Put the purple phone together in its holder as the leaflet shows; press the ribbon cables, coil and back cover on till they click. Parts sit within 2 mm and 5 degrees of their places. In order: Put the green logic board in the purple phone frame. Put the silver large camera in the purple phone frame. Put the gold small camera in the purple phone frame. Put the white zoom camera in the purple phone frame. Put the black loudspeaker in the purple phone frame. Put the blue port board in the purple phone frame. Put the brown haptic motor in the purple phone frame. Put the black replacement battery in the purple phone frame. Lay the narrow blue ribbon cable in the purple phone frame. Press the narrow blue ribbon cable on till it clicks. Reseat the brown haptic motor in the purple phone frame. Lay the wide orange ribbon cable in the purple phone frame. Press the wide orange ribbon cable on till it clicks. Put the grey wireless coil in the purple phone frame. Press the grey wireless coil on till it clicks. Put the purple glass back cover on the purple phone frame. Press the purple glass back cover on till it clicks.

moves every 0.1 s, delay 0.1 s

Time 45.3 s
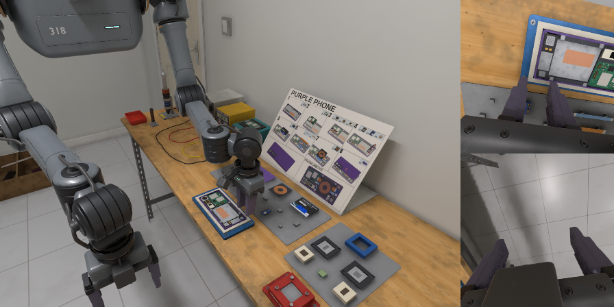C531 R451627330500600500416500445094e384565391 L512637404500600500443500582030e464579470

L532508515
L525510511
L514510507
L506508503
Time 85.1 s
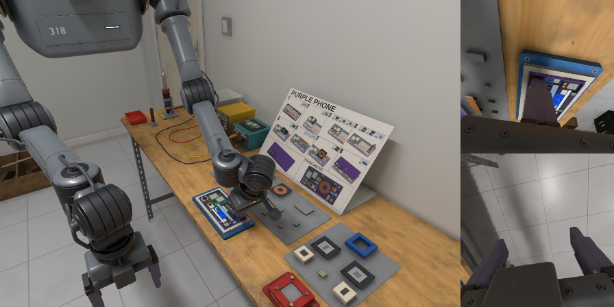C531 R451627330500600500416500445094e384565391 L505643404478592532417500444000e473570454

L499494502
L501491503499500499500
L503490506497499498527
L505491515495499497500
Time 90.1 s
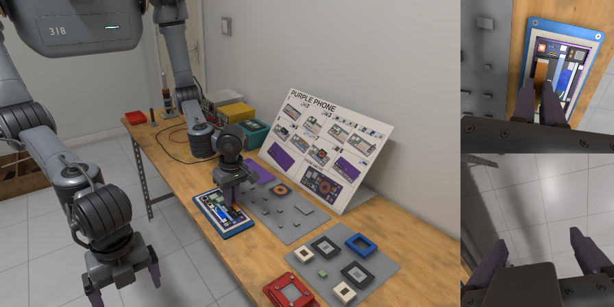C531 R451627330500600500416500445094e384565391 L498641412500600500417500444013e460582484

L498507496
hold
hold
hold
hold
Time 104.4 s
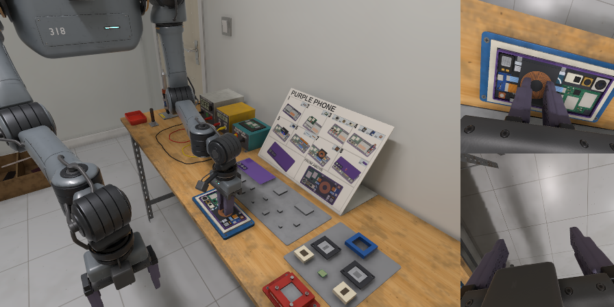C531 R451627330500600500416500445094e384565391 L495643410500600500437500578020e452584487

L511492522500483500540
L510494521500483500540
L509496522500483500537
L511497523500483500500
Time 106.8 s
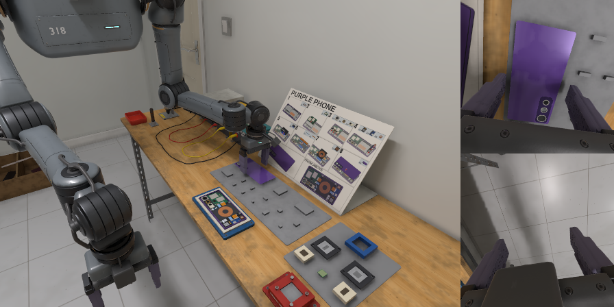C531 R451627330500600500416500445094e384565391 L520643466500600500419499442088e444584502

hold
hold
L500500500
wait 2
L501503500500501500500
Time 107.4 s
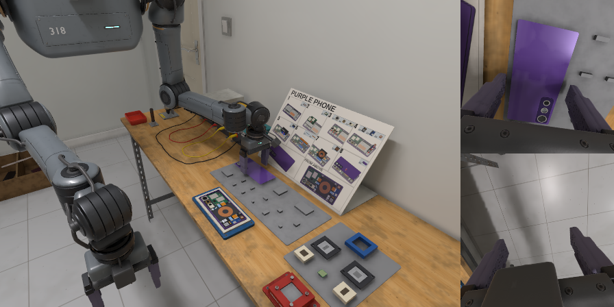C531 R451627330500600500416500445094e384565391 L520643466499600500419500441088e445584502

L503506500
L502507499
L500506499
hold
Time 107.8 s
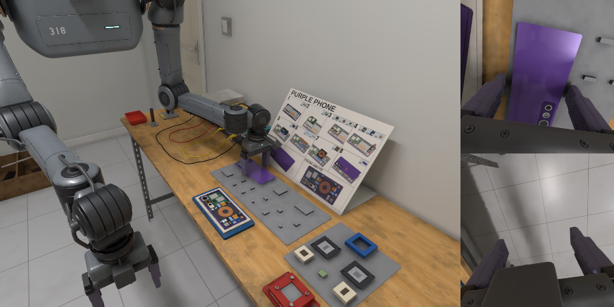C531 R451627330500600500416500445094e384565391 L520646466499600500418500442088e444584499

L500501500
L500501500500501500484
hold
hold
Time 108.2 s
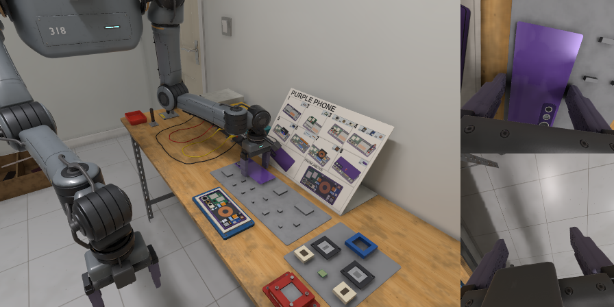C531 R451627330500600500416500445094e384565391 L520647466499600500418500443088e444584498

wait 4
L500500500500500500496
hold
hold
L499495498
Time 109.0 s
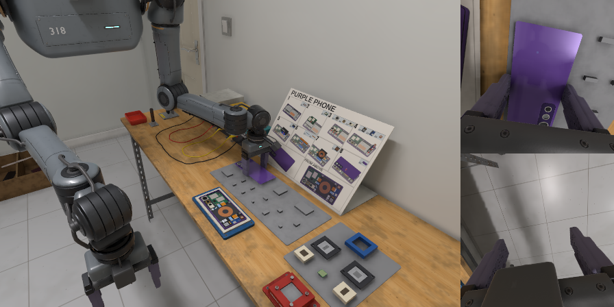C531 R451627330500600500416500445094e384565391 L520647466499600500418500443075e443584498

L497489495
L493486486
L487485475
L480487465
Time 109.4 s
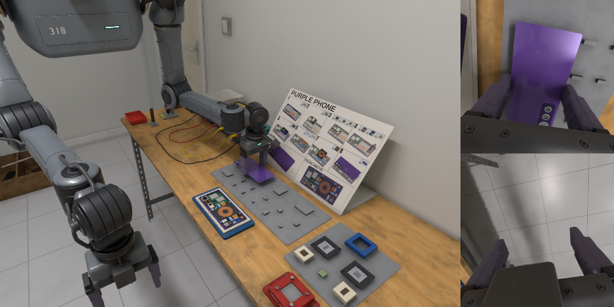C531 R451627330500600500416500445094e384565391 L518642461500600500418500443075e446583503

L476490459
L475493456
L475495456
L475498456
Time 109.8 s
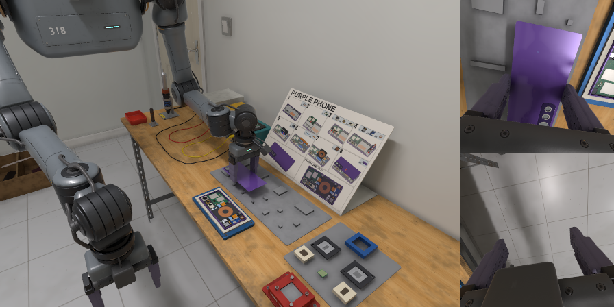C531 R451627330500600500416500445094e384565391 L508638443500600501418500443075e454583506

L475500456499501500500
L475502456
L476504457
L479506463
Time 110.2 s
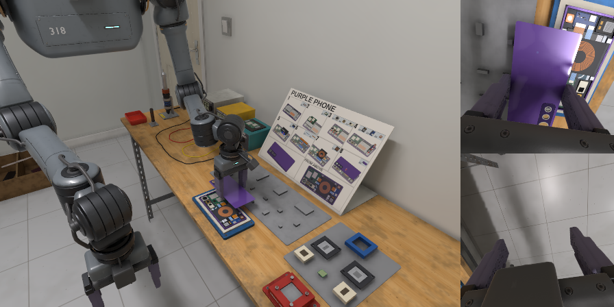C531 R451627330500600500416500445094e384565391 L498638423500600500418500443075e459583497

L484508473
L490509484
L495507493
L498504498
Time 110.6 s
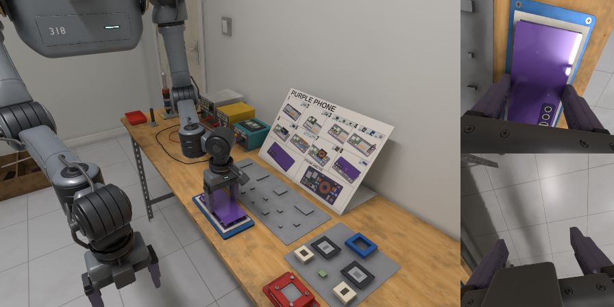C531 R451627330500600500416500445094e384565391 L492642412500600500418500443075e456583487

L500501500
hold
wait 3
L500501500
L501503500
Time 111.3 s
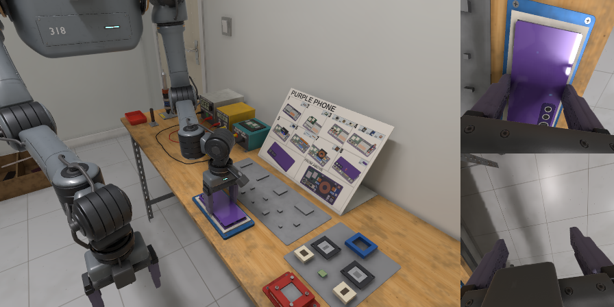C531 R451627330500600500416500445094e384565391 L492642412500600500418500443075e455583486

L500503500
L499502500500501500510
L500501500500501500506
hold
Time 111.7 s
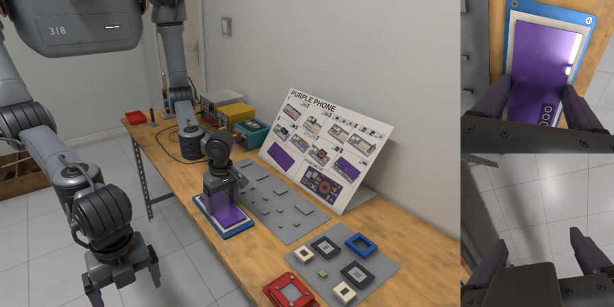C531 R451627330500600500416500445094e384565391 L492644412500600500417500444075e454583485

hold
hold
hold
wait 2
L500497500
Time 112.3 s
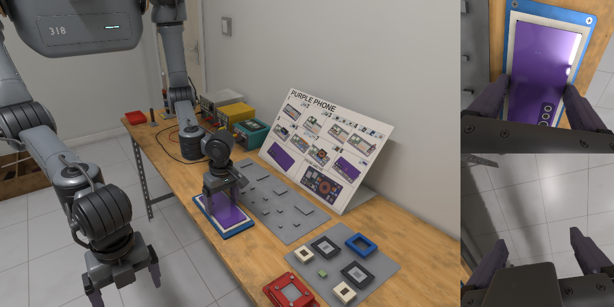C531 R451627330500600500416500445094e384565391 L492644412500600500417500444081e454583485

L499495500500500500460
L500497500500500500460
L500499500500500500460
hold
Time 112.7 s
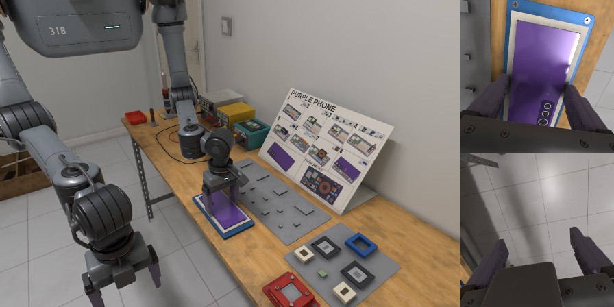C531 R451627330500600500416500445094e384565391 L492642412500600500417500444081e455583486

hold
L500500500500500500468
hold
hold
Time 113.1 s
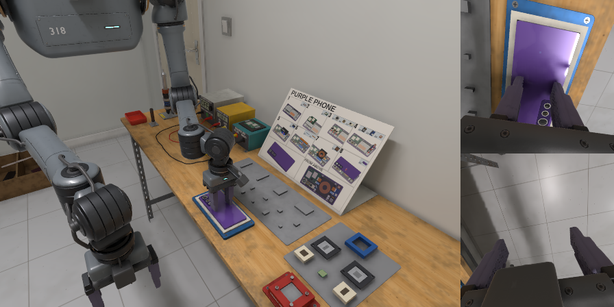C531 R451627330500600500416500445094e384565391 L492642412500600500417500444041e455583486

hold
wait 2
L500502500
L500504500
L500505500
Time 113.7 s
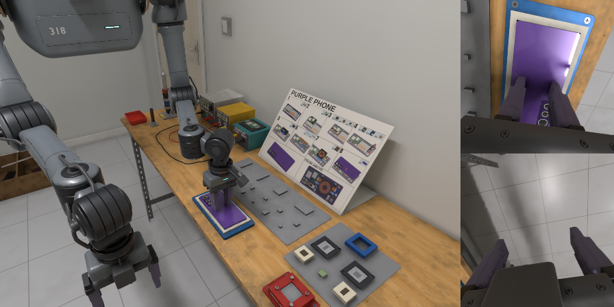C531 R451627330500600500416500445094e384565391 L492643412500600500417500444035e455583486

L500504500
L500505501
L500507501
L500508501
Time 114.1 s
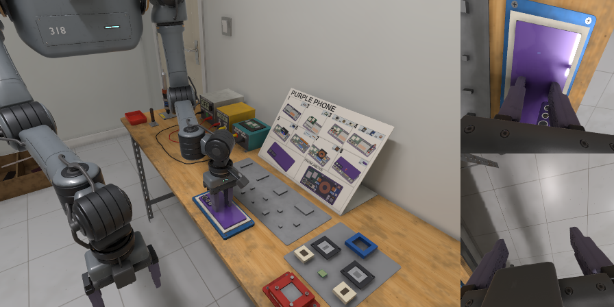C531 R451627330500600500416500445094e384565391 L492643412500600500417500444035e454583485

L500509501
L500509501
hold
hold
L500500500499500499500
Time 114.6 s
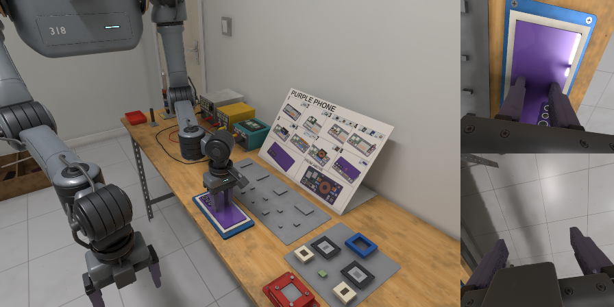C531 R451627330500600500416500445094e384565391 L492644412500600500417500444035e453583485

L500490500496500499540
L501475498492503498540
L501464497489506496540
L501461497488508495540
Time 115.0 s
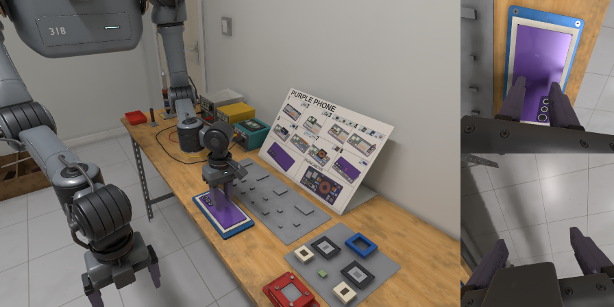C531 R451627330500600500416500445094e384565391 L492636412503600492415498447035e454584488

L501462497489508495540
L501466497491507496540
L501473498493506496527
L500485499497504498500
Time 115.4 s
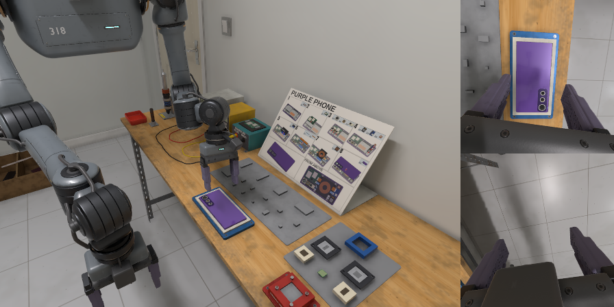C531 R451627330500600500416500445094e384565391 L493620410508597476410497457082e455584496

hold
hold
hold
hold
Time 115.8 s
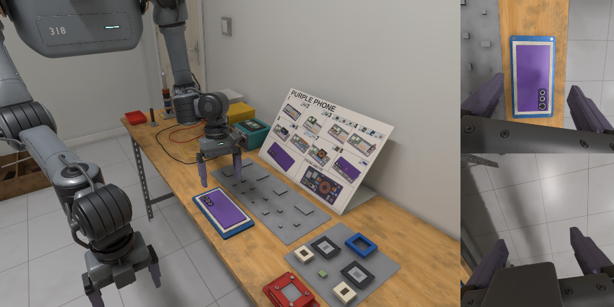C531 R451627330500600500416500445094e384565391 L492618410509596474409497459093e456583498

hold
hold
hold
hold
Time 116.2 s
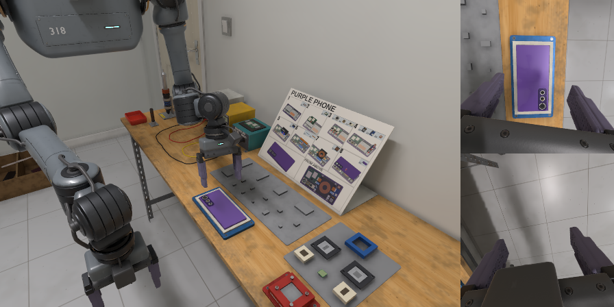C531 R451627330500600500416500445094e384565391 L492618410509596474409497459093e456583498

hold
hold
hold
hold
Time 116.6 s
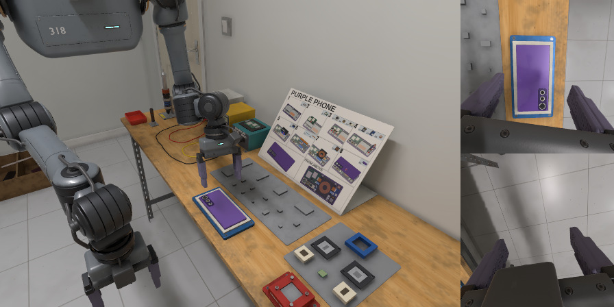C531 R451627330500600500416500445094e384565391 L492618410509596474409497459093e456583498

done
